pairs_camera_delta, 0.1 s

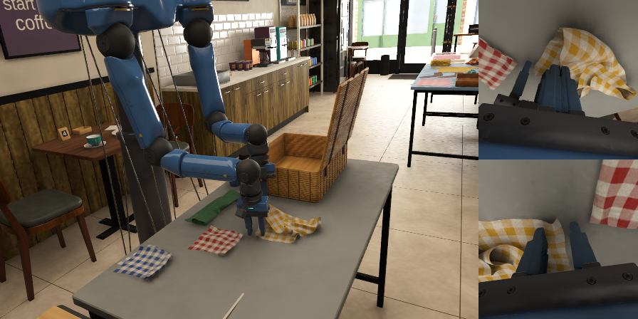R 57 232 1199, 13 88 46, -97 1 26, 32. L 81 138 1248, 10 99 4, 99 -11 6, 2. Base. Camera 1451, -7 -94 -34

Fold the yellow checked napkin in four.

R: position x=+0 y=+4 z=+1 rotation rx=-0.1 ry=+0.1 rz=+0.1 | L: position x=+0 y=+0 z=+0 grip=-2
